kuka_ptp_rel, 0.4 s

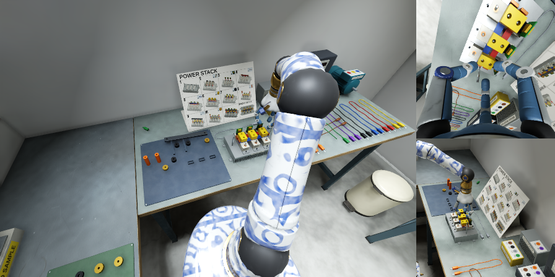R joints 27 29 -1 84 1 67 -34, 507 -230 156, -1 2 -100, 100 9 -1, 35, tips 0 -25 146, 22 13 146, -23 13 146. Torso joints 523. Base. Camera 16 135 690, 64 -13 -76, -20 -98 0

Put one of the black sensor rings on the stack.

PTP_REL {A1 -7.78, A2 -5.79, A3 1.73, A4 8.94, A5 -0.58, A6 -3.46, A7 9.50}
GRIP(27.2)
SET_thumb({thumb_x 0.0, thumb_y 1.7, thumb_z -0.5})
SET_index({index_x -2.2, index_y -1.4, index_z -1.0})
SET_middle({middle_x 3.2, middle_y -1.5, middle_z -0.2})
